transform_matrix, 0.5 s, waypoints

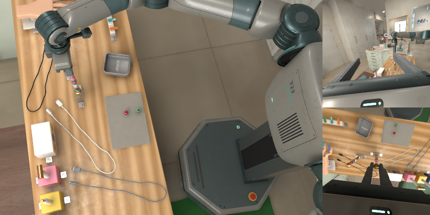R 759 -282 1066, 1 0 -100, -7 100 0, 21. L 633 274 1283, 60 -80 -7, -80 -60 0, 128. Base. Camera 602 218 2115, -12 -30 -95, -99 13 9
right matrix: -0.998 -0.069 0.008 0.759 -0.069 0.998 0.002 -0.282 -0.008 0.002 -1.000 1.066; gripper: 0.021
left matrix: 0.045 -0.800 0.598 0.633 -0.055 -0.599 -0.799 0.274 0.997 0.003 -0.071 1.283; gripper: 0.128
base: 0.000 0.000 0.000

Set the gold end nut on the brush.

right matrix: -0.998 -0.068 0.005 0.759 -0.068 0.998 0.001 -0.281 -0.006 0.001 -1.000 1.027; gripper: 0.000
left matrix: 0.044 -0.800 0.598 0.633 -0.055 -0.599 -0.799 0.274 0.998 0.002 -0.070 1.283
